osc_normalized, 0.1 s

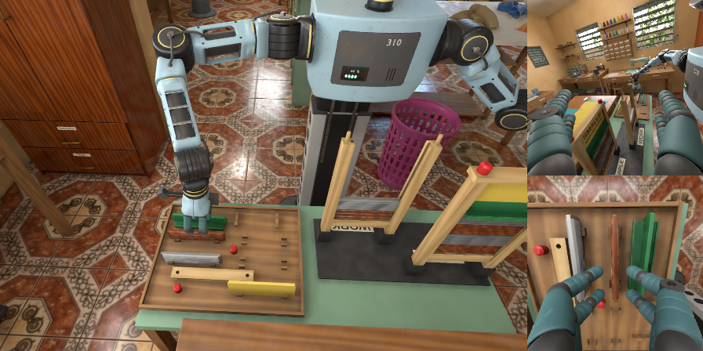R 422 -435 869, 0 -7 -100, -100 0 0, 30, tips 19 -23 131, 19 23 131, -19 23 131, -19 -23 131. L 315 322 1295, 35 -93 -7, -92 -33 -22, 112, tips 19 66 131, 19 -66 131, -19 -66 131, -19 66 131. Base. Camera 890 -250 1556, -69 -2 -73, -4 100 1

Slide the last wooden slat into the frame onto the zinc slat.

[0.002, 0.000, -0.061, 0.000, 0.000, 0.000, 0.51, 0.000, 0.011, 0.002, 0.000, -0.016, 0.002, 0.000, -0.013, 0.000, 0.000, 0.011, 0.001, 0.000, 0.000, 0.000, 0.000, 0.000, 0.000, -1.00, 0.000, 0.000, 0.000, 0.000, 0.000, 0.000, 0.000, 0.000, 0.000, 0.000, 0.000, 0.000, 0.000, 0.000, 0.000]
